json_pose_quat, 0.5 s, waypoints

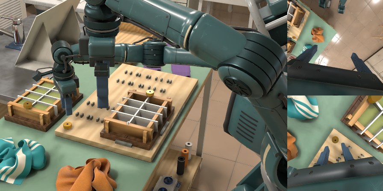R 615 -322 108, 0 0 -100, 39 -92 0, 39. L 469 117 447, 0 0 -100, 0 100 0, 110. Base. Camera 438 844 867, -6 -85 -52, -100 5 3
{"right": {"position": [0.615, -0.322, 0.108], "rotation": [0.002, -0.980, -0.200, 0.002], "gripper": 0.039}, "left": {"position": [0.469, 0.117, 0.447], "rotation": [0.000, 0.000, 1.000, 0.000], "gripper": 0.110}, "base": [0.000, 0.000, 0.000]}

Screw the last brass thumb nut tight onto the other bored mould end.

{"right": {"position": [0.617, -0.320, 0.040], "rotation": [-0.001, -0.977, -0.213, 0.000]}}
